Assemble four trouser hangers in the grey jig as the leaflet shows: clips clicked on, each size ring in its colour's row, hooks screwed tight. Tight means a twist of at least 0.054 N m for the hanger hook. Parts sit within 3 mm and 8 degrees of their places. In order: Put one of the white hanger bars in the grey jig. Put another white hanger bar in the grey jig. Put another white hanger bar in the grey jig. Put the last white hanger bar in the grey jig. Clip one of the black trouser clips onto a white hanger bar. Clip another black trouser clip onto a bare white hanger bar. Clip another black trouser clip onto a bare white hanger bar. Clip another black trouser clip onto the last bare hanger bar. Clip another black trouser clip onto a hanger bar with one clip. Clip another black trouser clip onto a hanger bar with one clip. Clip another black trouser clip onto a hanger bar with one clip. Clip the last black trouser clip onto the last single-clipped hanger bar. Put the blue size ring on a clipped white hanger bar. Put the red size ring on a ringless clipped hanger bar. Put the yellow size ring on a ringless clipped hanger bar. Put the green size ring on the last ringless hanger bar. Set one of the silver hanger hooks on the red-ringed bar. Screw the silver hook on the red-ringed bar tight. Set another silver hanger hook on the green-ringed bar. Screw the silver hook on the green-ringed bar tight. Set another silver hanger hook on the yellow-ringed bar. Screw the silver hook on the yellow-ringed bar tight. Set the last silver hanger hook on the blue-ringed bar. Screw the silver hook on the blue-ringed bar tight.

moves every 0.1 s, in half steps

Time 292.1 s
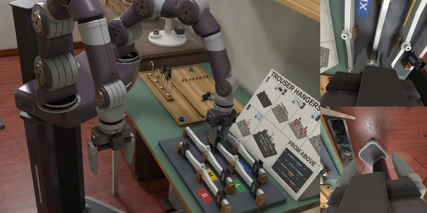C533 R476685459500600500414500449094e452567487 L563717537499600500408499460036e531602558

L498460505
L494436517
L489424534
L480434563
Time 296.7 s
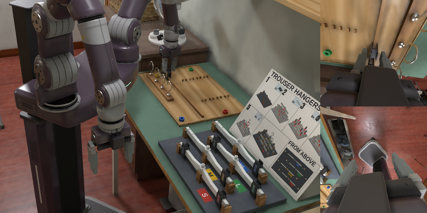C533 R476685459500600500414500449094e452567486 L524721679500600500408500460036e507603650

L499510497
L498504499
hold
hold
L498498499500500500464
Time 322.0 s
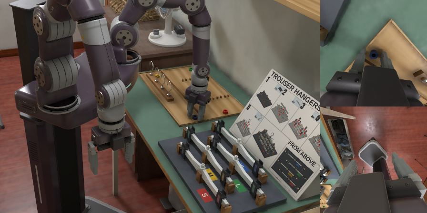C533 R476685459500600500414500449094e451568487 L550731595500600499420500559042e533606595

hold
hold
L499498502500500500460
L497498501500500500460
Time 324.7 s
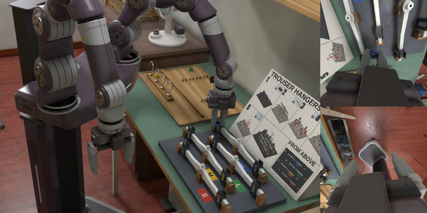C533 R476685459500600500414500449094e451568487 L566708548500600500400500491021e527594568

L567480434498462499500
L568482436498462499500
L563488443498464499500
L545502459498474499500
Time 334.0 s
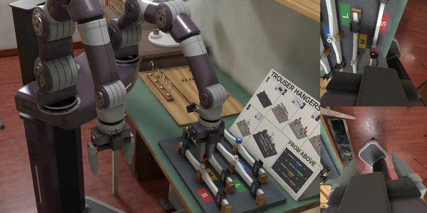C533 R476685459500600500414500449094e451568487 L545706498499600501408500461020e515603539

hold
hold
hold
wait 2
L501498503
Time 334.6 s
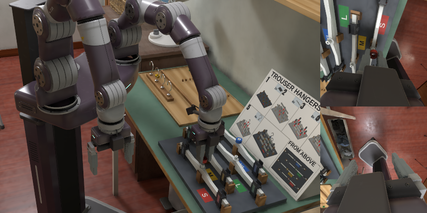C533 R476685459500600500414500449094e451568487 L545707496499600500408500461020e515603539

hold
hold
hold
L500508504
L500518504500502500500
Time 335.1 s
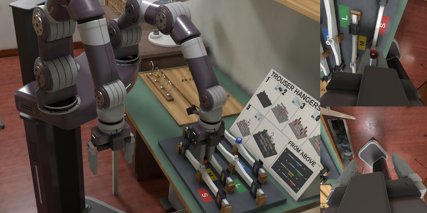C533 R476685459500600500414500449094e451568487 L545707496500600500408500461020e515604539

L501520503
L499514502
L499510502
L498512504
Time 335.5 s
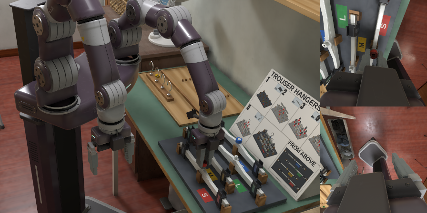C533 R476685459500600500414500449094e451568487 L545711497499600500408500461020e516606538

L499514502
L499512502
L499508502
L499504502
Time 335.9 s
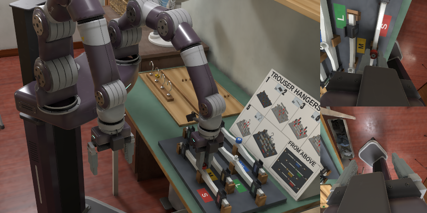C533 R476685459500600500414500449094e451568487 L545714497499600500408500461020e516608538

hold
hold
hold
L499502502500500500522
hold
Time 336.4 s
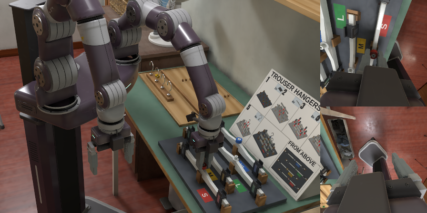C533 R476685459500600500414500449094e451568487 L545714497499600500408500461020e516608537

hold
hold
L498486504
L498466505
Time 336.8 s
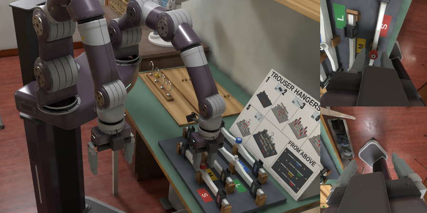C533 R476685459500600500414500449094e451568487 L545714497499600500408500461042e516608538

L500450524500494500500
L503442556500486500500
L505450586500482500500
L506468604500478500500
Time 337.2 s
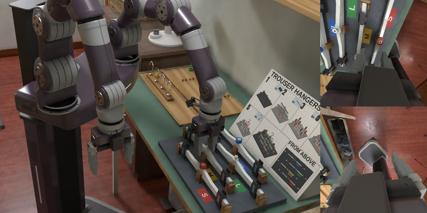C533 R476685459500600500414500449094e451568487 L546703507500600500411500454042e515596546

L506486613502474501500
L507496615502474501500
L505500614502474501500
L505504614502474501500
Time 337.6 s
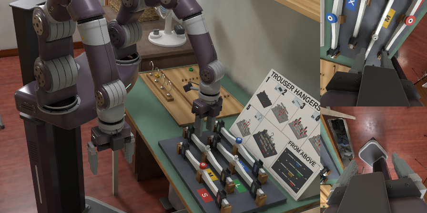C533 R476685459500600500414500449094e451568487 L548701530500600499421499438042e516589558

L505504614502474501500
L505504614502474501500
L503504615502474501500
L501504615503474499500
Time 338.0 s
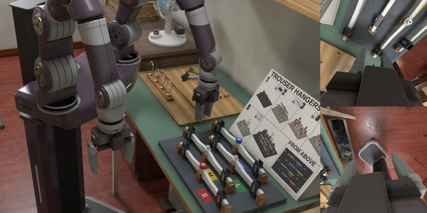C533 R476685459500600500414500449094e451568487 L550702554499600499434499425042e518585571

L496504615503474499500
L492504615503472499500
L489504616502472501500
L486504614502474501500
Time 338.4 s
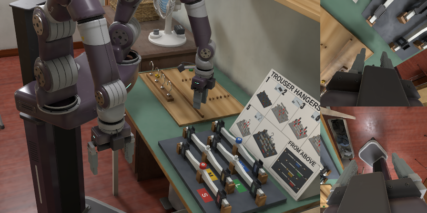C533 R476685459500600500414500449094e451568487 L549703578500600499451499413042e519583585

L482504613503474499500
L478504611503474499500
L474504611502472501500
L471504612504472502500
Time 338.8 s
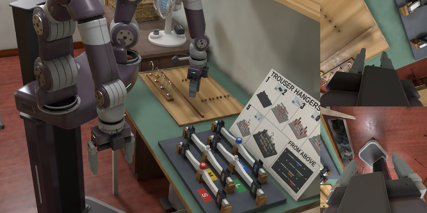C533 R476685459500600500414500449094e451568487 L546704598500600498466498406042e518583599

L468504610504474500500
L464504609504474500500
L459504609502472501500
L456504607502472501500
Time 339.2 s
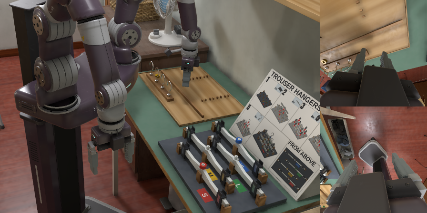C533 R476685459500600500414500449094e451568487 L539705624500600499487499401042e514584613

L455504605504474502500
L451502603504474502500
L449502602504474502500
L449504604502474501500
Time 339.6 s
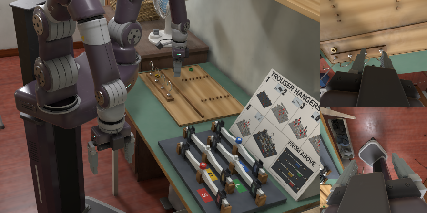C533 R476685459500600500414500449094e451568487 L529706646500600499506499400042e508585626

L449506602502474501500
L448506601504474502500
L448512600504474502500
L449522598502474501500
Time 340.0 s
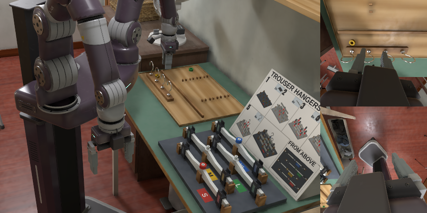C533 R476685459500600500414500449094e451568487 L519708667501600499525499403042e501590638

L455538589502476501500
L464558576503480503500
L473562554504488502500
L486550527502494501500
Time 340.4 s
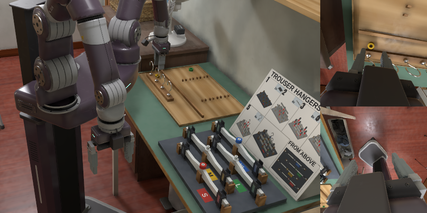C533 R476685460500600500414500449094e451568487 L512719683500600499538499408042e498602651

L494530508
hold
hold
hold
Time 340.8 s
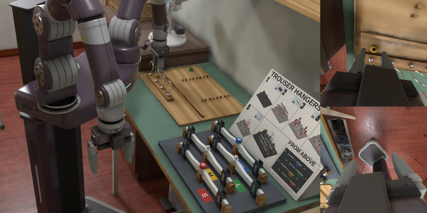C533 R476685459500600500414500449094e451568487 L511723684500600499539499408042e498605653

hold
hold
hold
L498498495
hold
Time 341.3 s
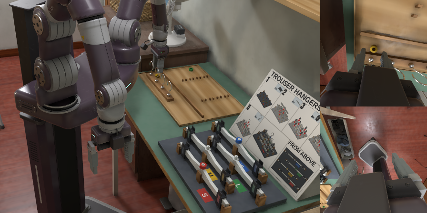C533 R476685459500600500414500449094e451568487 L511723684500600499539499408042e498605652

hold
hold
L500512500501498498500
L501524498
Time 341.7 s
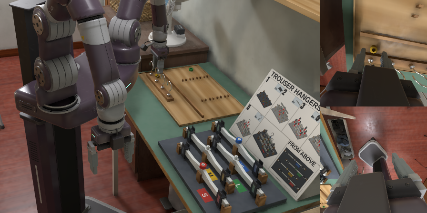C533 R476685459500600500414500449094e451568487 L511725684501600500540499408042e498606653

L499530497
L499526497
L498520499
L498514499
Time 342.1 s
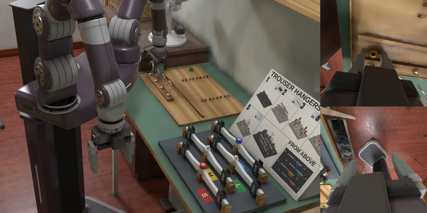C533 R476685459500600500414500449094e451568487 L511730684501600499540499408042e499610655

L499508497
L501504498
L500500500
hold
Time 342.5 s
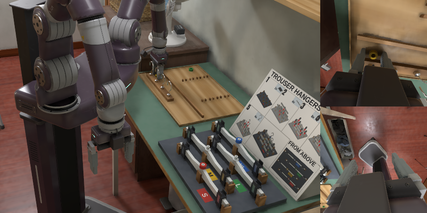C533 R476685459500600500414500449094e451568487 L511732684501600500540499408042e499612655

L498496499500500500460
L499498497500500500460
L499498497502500501460
hold
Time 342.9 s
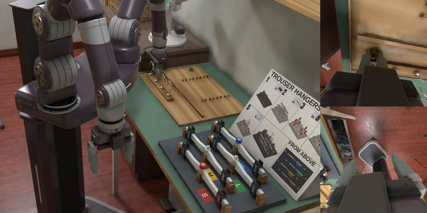C533 R476685459500600500414500449094e451568487 L511732684500600500540500408021e499612655

hold
hold
L498474499
Re501500498 L499446497e490462478
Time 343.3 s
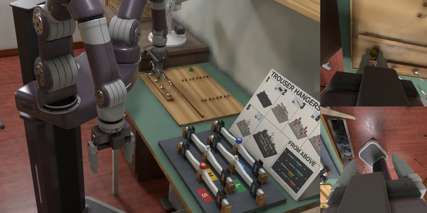C533 R476685460500600500414500449094e451568487 L511728684500600501540500408021e499610654

L502418490498498499500
L507400479498494499500
L515398461499488502500
L524408443499484502500
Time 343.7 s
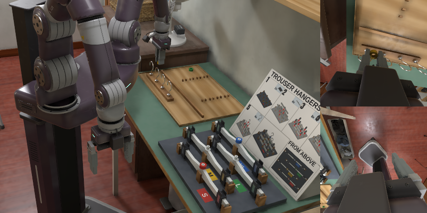C533 R476685459500600500414500449094e452567486 L513711680500600501544501410021e497595644

L533428423497480501500
L539450408496474498500
L544474399496472498500
L543490394498470499500
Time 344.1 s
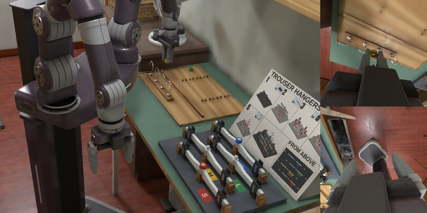C533 R476685459500600500414500449094e452567487 L522699659500600501561501421021e499583630

L546500393498470499500
L546504393496470498500
L542506392496470498500
L541506391498470499500
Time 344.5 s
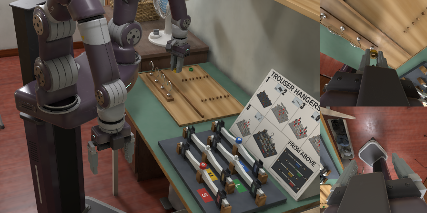C533 R476685459500600500414500449094e452567487 L531700637499600501577501437021e505581618

L537506389498470499500
L535506389496470498500
L531506387496470498500
L530506386497470497500
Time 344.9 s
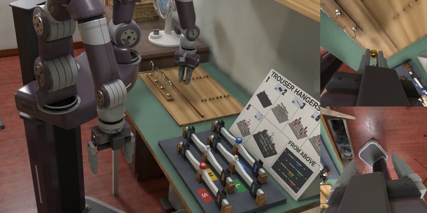C533 R476685459500600500414500449094e452567487 L538702613499600502589502455021e511580606

L528506385496470498500
L525506386496468498500
L523504385496468498500
L521504385496470498500
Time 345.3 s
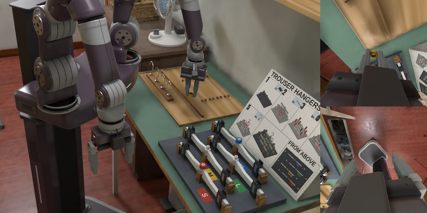C533 R476685459500600500414500449094e452567487 L543703590499600502597501477021e514582592

L521506386496470498500
L519506386496470500500
L517506385496470500500
L517506385496470500500
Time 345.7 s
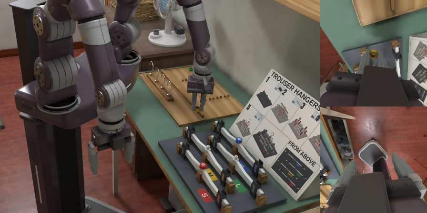C533 R476685459500600500414500449094e452567487 L547705566499600501600501498021e517585579

L517504385496470498500
L514504386498468499500
L514504386498468499500
L514506388497470501500
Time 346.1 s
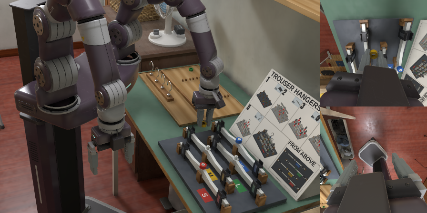C533 R476685459500600500414500449094e452567487 L550706542499600501598501521021e519589565

L510504390496472500500
L509504399496474498500
L507502422498478499500
L505502450498486499500
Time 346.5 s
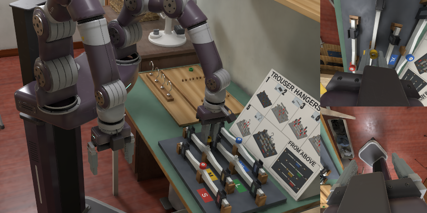C533 R476685459500600500414500449094e452567487 L552707523499600501593501538021e520595554

L502502477
L499500493498498499500
hold
L499498502
hold
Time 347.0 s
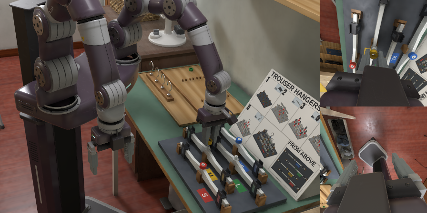C533 R476685459500600500414500449094e451567487 L552707521499600500592501539021e520597552

hold
hold
L500498504
hold
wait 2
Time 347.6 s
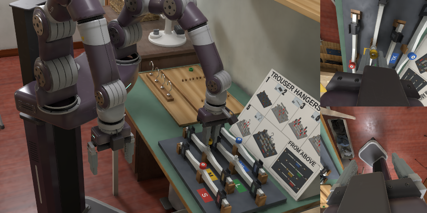C533 R476685459500600500414500449094e452567487 L553707521499600500592501539021e520597552

L497508501
L497516503
L498516504
L499514502
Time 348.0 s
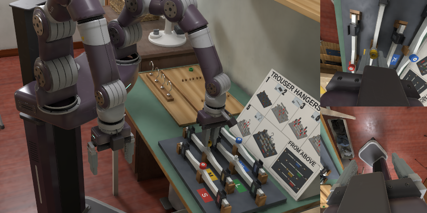C533 R476685459500600500414500449094e452567487 L552710521499600500592501539021e520598552

L499512502
L499512502
L499510502
L499510502
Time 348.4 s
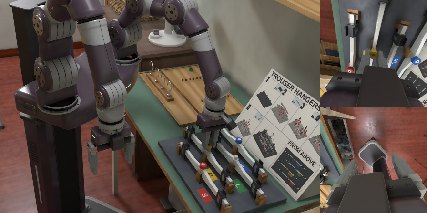C533 R476685459500600500414500449094e451567487 L553713521499600500592501539021e521600551

L499508502
L497506501
hold
hold
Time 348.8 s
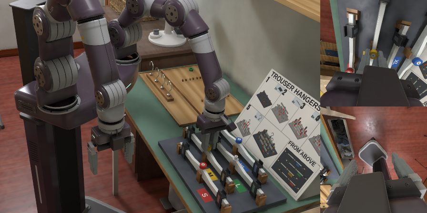C533 R476685459500600500414500449094e452567487 L552714521499600500592501539021e522601551

hold
L499502502500500500521
hold
L499500502
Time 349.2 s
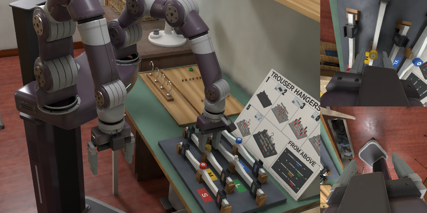C533 R476685459500600500414500449094e452567487 L553714521499600500592501539042e522602550

hold
L498486504
L499466508
L499454530
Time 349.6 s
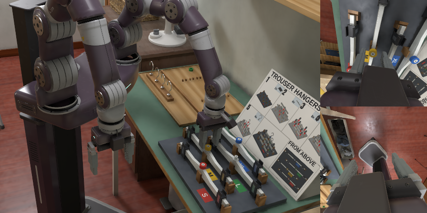C533 R476685459500600500414500449094e451567487 L552711522499600500592501539042e521599552

L499458570
L499474600
L499490614
L499502618
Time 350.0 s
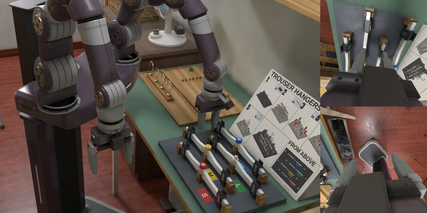C533 R476685459500600500414500449094e451567487 L553705543500600499592501539042e520591563

L500508616
L498510616
L497510617
L499510618
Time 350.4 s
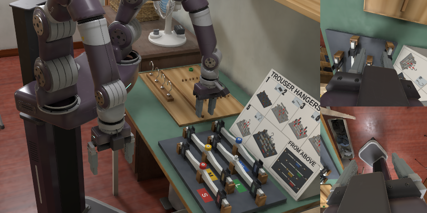C533 R476685459500600500414500449094e452567486 L553708567500600499592501539042e522588576

L499510618
L499510618
L497510617
L497508617
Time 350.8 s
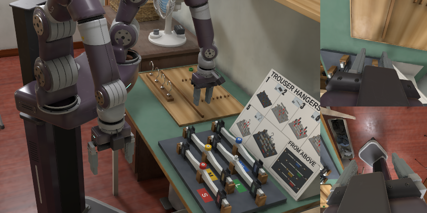C533 R476685459500600500414500449094e452568486 L553710592499600499592501539042e524589591

L499508618
L499508618
L497510617
L497510617
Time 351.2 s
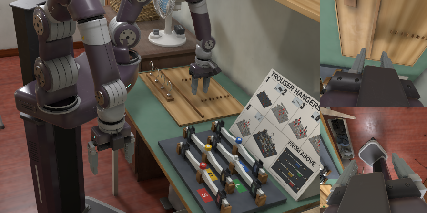C533 R476685459500600500414500449094e452568486 L554712613500600498592501539042e525591607

L497508617
L499508618
L499508618
L497508617
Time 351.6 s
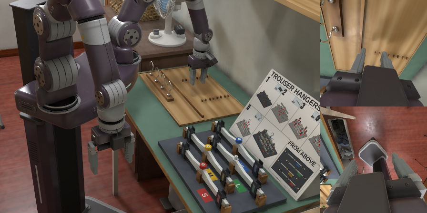C533 R476685459500600500414500449094e452568486 L554714641500600498592501539042e524596622

L497508617
L497508617
L497510617
L498510616
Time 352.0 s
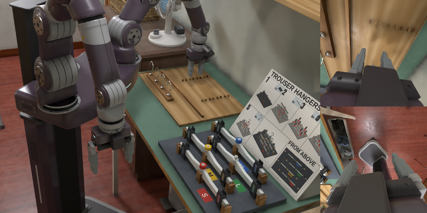C533 R476685459500600500414500449094e452568486 L554716665500600498592501539042e522603635

L498508616
L498508616
L498508616
L497510613
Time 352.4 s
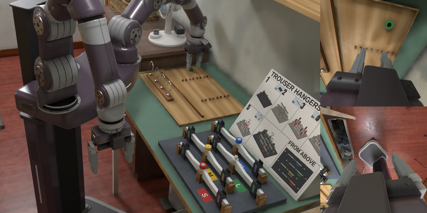C533 R476685459500600500414500449094e452568486 L555718689500600498592501539042e521614648

L498514611
L499518590
L499524556
L499520526
